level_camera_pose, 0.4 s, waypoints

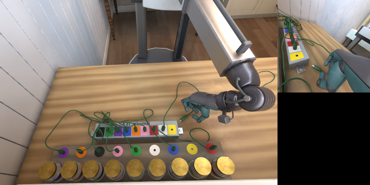R 171 556 263, -23 96 -17, -60 0 80, 6, tips 17 30 104, 18 66 105, 6 36 87, -9 32 78, -18 32 70. Base. Camera 582, -4 83 56, 100 5 0
R543639316477596483440500580006t500500500i500500500m500500500r500500500l500500500 B500500500

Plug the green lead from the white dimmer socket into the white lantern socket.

R539646315476596482441500581007i500500499m500500499r500500499
